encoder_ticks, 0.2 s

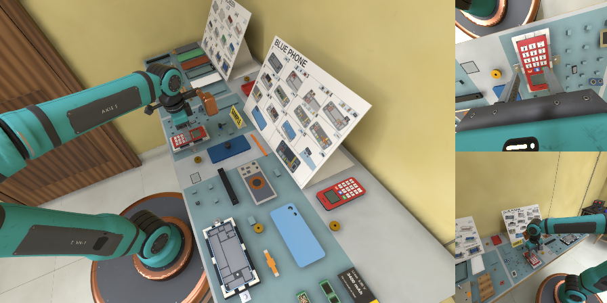R joints -58 -24 131 0 74 35, 242 285 65, 0 0 -100, -39 92 0, 49. Camera 496 -282 646, -13 62 -77, 99 2 -15
1394,1773,3535,2048,2885,2442,49

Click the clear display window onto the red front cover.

1491,1716,3543,2049,2930,2344,46
